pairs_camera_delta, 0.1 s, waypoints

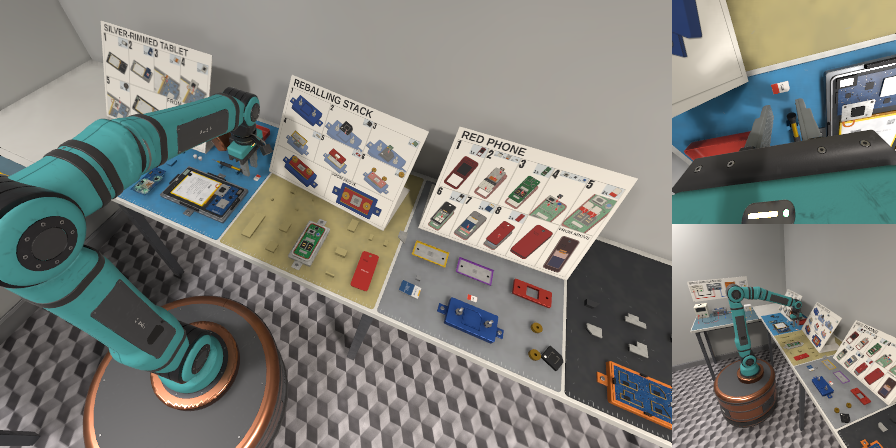R -270 -176 1008, -10 55 83, -41 74 -54, 32. Camera 780, 6 -57 -82

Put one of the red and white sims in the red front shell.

position x=-1 y=+9 z=+14 rotation rx=-0.1 ry=+0.4 rz=+0.3 grip=-23
